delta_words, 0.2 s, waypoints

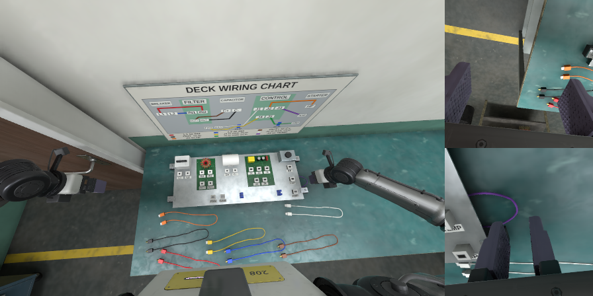R 436 703 115, -7 100 -1, 99 7 7, 24. L -459 515 55, 0 100 0, 100 0 6, 94. Base. Head -4 69. Camera 766, 0 93 36, 100 0 0

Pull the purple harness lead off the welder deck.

R right 2 away 1 cw 1 tipright 4 L right 1 B500500500
